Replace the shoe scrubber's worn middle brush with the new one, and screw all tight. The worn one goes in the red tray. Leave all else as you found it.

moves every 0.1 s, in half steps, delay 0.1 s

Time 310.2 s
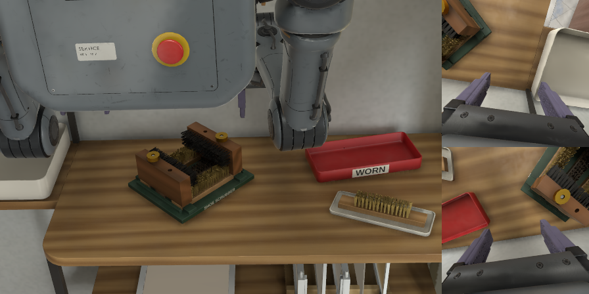C535 R514710588500600500400500504094e524658498 L408704590500600500400500504094e404659500

hold
R500496500 L500496500
R500486500e500486500 L500486500e500486500
R500478500e500476500 L500478500e500476500
R500482500e500478500 L501482502e500478500
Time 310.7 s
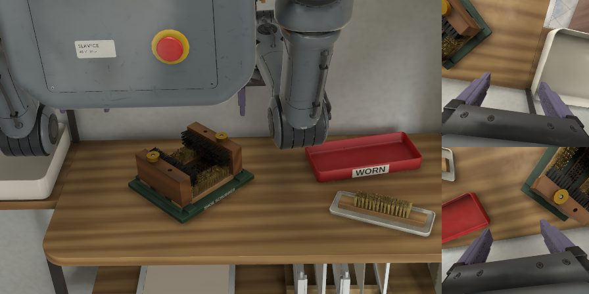C535 R514708587500600500400500504094e524657498 L408702590500600500400500504094e404658500

L500494500
hold
R500500500
hold
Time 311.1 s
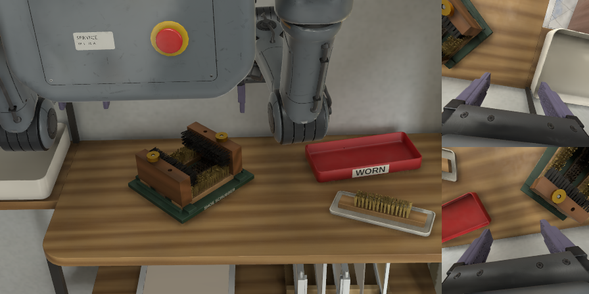C535 R514706587500600500400500504094e524655497 L408701590500600500400500504094e404655500

hold
hold
hold
R493500490500500500471 L520502478500500500471
R485500479 L544506455
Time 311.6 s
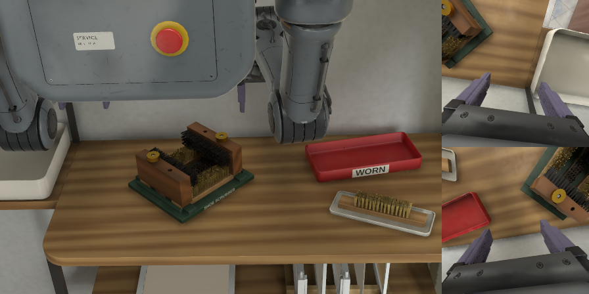C535 R513706587500600500400500504094e524655497 L409701589500600500400500504094e404656499

R479502464 L561510435
R475500459 L567508430
R471500456 L569506429
R470500455 L569508429
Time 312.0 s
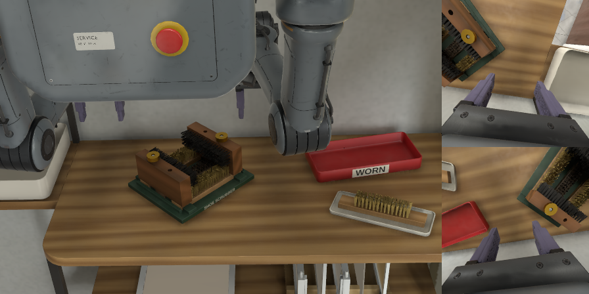C535 R509706580500600500400500504065e524656492 L422702576500600500400500504071e404658489

R470500455 L571508428
R470500455 L571508428
R468500456 L570508430
R470500455 L570508430
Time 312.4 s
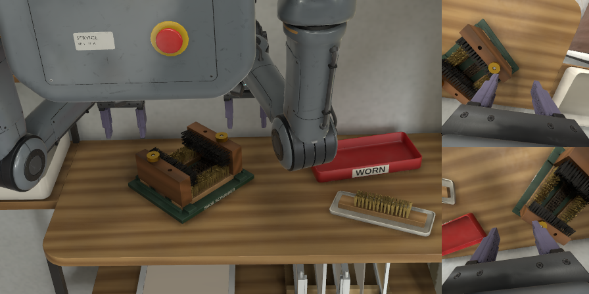C535 R501706568500600500400500504065e526658481 L439704558500600500400500504065e401659477

R472500458 L569508429
R476500463 L567508430
R481500472 L558506441
R486498482 L543504458
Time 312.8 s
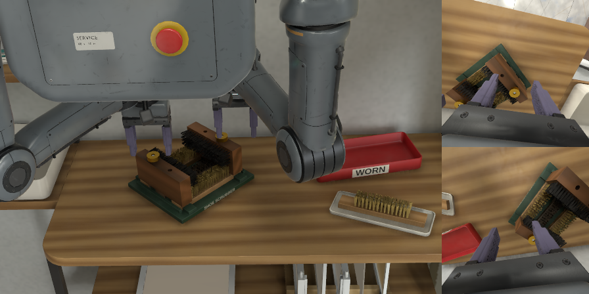C535 R496706560500600500400500504065e527659476 L454706544500600500400500504065e398659473

R494500492 L523502479
hold
hold
hold
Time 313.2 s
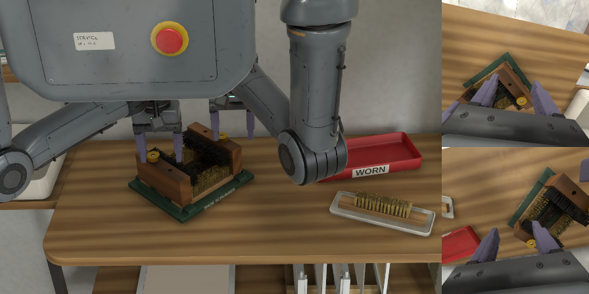C535 R495706559500600500400500504065e528659475 L456706541500600500400500504065e397659473

B501501500
B508505498
B521511495
L496498506 B534518493
B540522492
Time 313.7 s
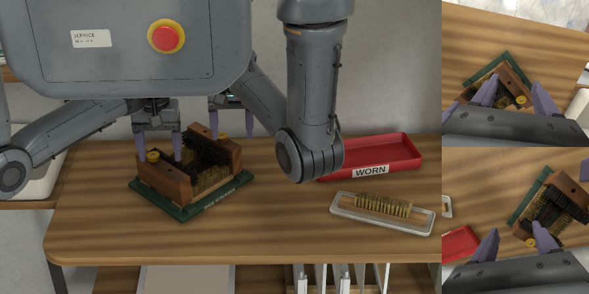C535 R493706564500600500400500505065e524659482 L454706546500600500400500505065e393659482

R497498504 B537521492
B527515494
B512506497
hold
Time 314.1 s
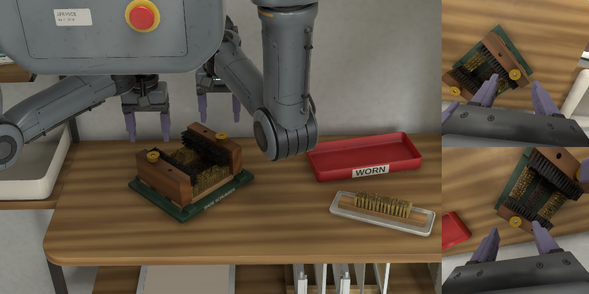C535 R487706580500600500400500507065e518659494 L448706563500600500400500507065e388659495

hold
hold
hold
hold
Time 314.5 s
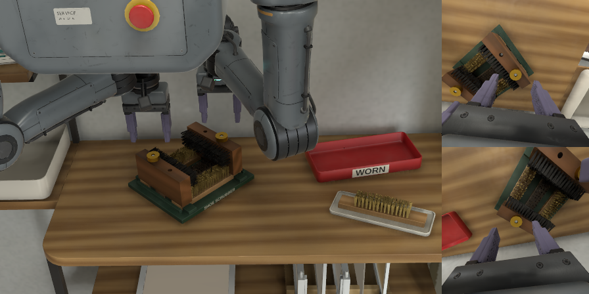C535 R488706578500600500400500507065e518659493 L449706561500600500400500507065e388659495

hold
hold
hold
R500510500500516500479 L500512500500532500479
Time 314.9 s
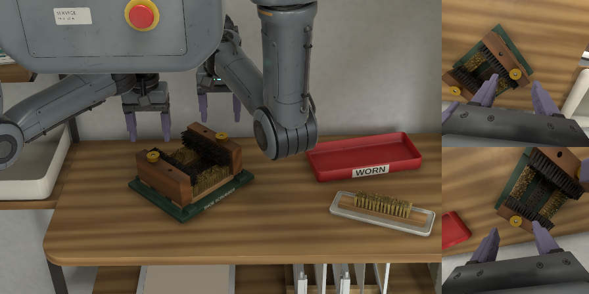C535 R488706578500600500400500507065e518659493 L449706561500600500400500507065e388659495

R498520501500536500500 L500524500500566500500
R498528501500552500500 L500528500500588500500
R498528501500562500500 L498526501500600500500
R500520500500566500500 L500518500500604500500
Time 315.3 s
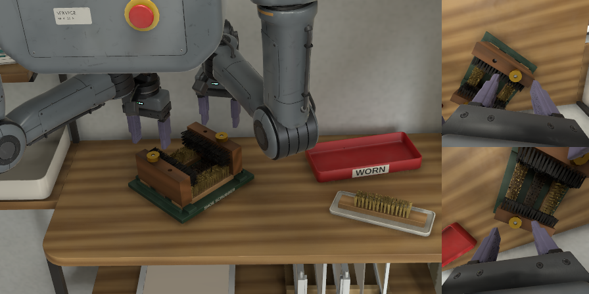C535 R488711578500600500407500536048e518659494 L449711561500600500417500555048e391659492

R500512500500566500500 L500512500500606500500
R500510500500566500500 L500510500500606500500
R500510500500566500500 L500510500500604500500
R500510500500568500500 L500510500500604500500
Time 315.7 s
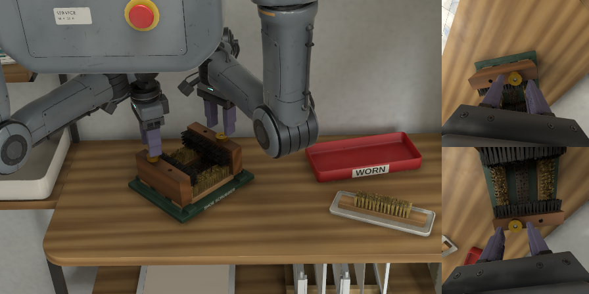C535 R488714578500600500436500577044e518659495 L449714561500600500483500598044e393659491

R500510500500568500500 L500510500500604500500
R498510501500566500500 L500508500500604500500
R500510500500566500500 L500510500500606500500
R500510500499568498500 L500510500500606500500
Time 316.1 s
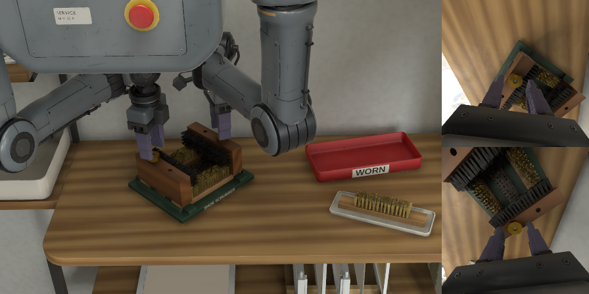C535 R488716578500600500476500597044e517659497 L449716561500600500550500587044e396659492

R500508500499566498500 L500508500500604500500
R500508500500566500500 L501506502500604500500
R500508500500568500500 L500506500498606501500
R500506500500568500500 L500506500498606501500
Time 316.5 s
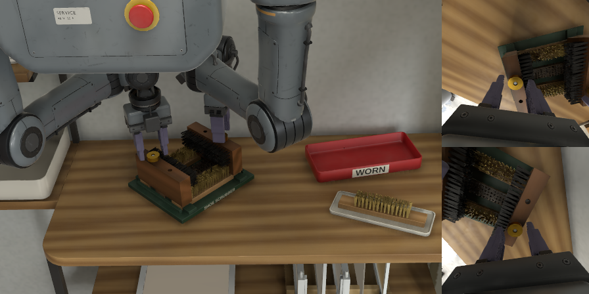C535 R488718578500600500534500594044e515658500 L449718561500600500599500515044e399659496

R500506500502566499500 L501506502500606500500e502500513
R500506500500564500500 L500508500500604500500e489500505
R497506499500560500500e488498508 L496508497500602500500e491500505
R500506500499548498500 L500504500500588500500e494500505
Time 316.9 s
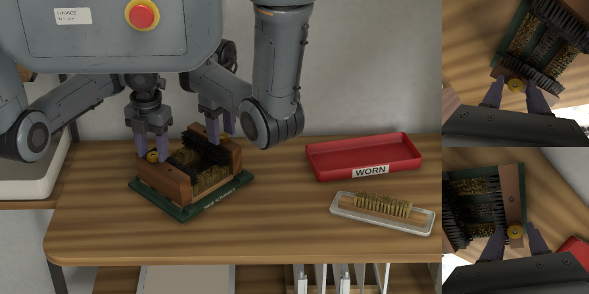C535 R488719578499600500575500566044e511658502 L449719561500600500580500439044e399659499

R502504499499534498500e496498500 L501502502500568500500
R500502500500518500500 L500502500500538500500
L500502500
hold
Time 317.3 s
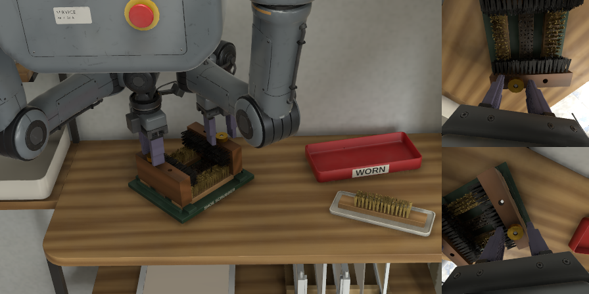C535 R488720578500600500588500548044e510657502 L449720561500600500548500412044e398659500

hold
R500500500500498500460 L500500500499498498460
R500500500500500500460 L500500500500500500460
R500500500500500500460 L500500500500500500460
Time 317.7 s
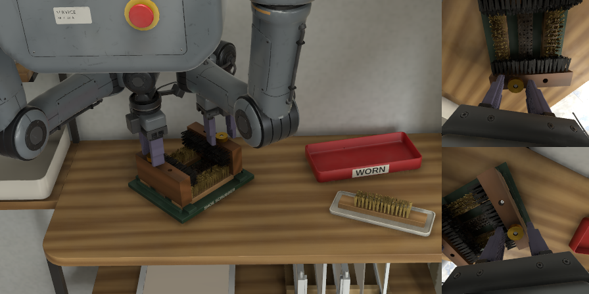C535 R488720578500600500587500549040e510658502 L449720561500600500548500412044e398659500

R500500500500500500460
L500500500500500500464
hold
R500500500500496500500 L498500501500498500500
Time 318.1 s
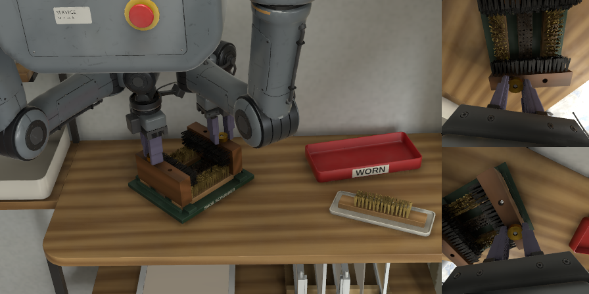C535 R488720578500600500587500548028e510658502 L449720561500600500548500412028e398659500

R500500500500484500500 L498500501500484500500
R500500500500470500500 L498500501500468500500
R500500500500458500500 L498500501500456500500
R500500500500448500500 L500500500500448500500
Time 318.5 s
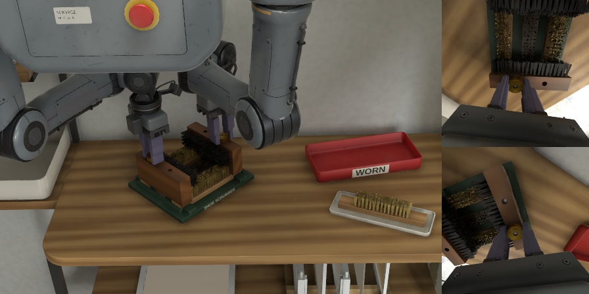C535 R488720578500600500576500565028e511658500 L449720561500600500565500424028e398659499

R500500500500438500500 L500500500500440500500
R500498500500428500500 L500500500500428500500
R500498500500412500500 L500500500500412500500
R500498500500398500500 L500500500500400500500
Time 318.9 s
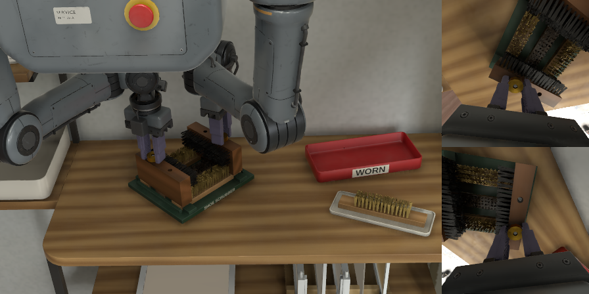C535 R488720578500600500530500595028e514658497 L449720561500600500595500470027e395659496

R500498500500392500500 L500500500500394500500
R500498500500390500500 L500500500500392500500
R501498502500390500500 L500500500500394500500
R501498502500390500500 L500500500500394500500
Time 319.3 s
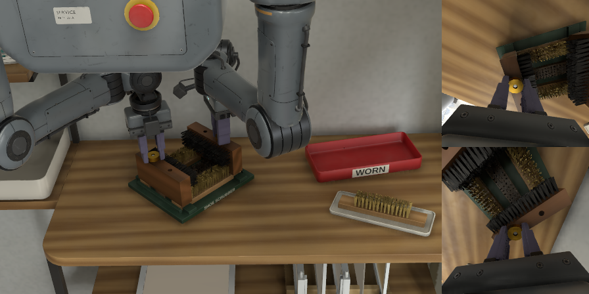C535 R488720578500600500450500586027e516659494 L449720561500600500588500548027e393659494

R501498502500392500500 L500500500500392500500
R501498502500392500500 L500500500500392500500
R501498502500390500500 L500500500500394500500
R499498503500390500500 L500500500500394500500
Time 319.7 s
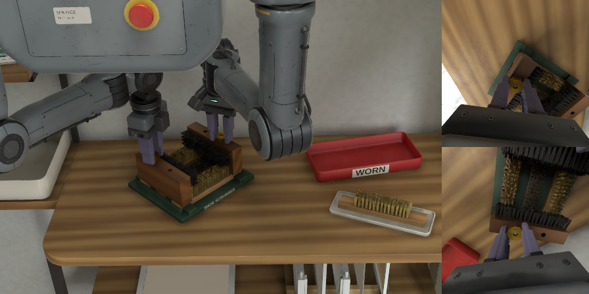C535 R488720578500600500402500521027e516659492 L449720561500600500525500597027e390658493

R499498503500392500500 L500500500500392500500
R499498503500392500500 L500500500500392500500
R499498503500390500500 L501500502500394500500
R499498503500390500500 L501500502500394500500
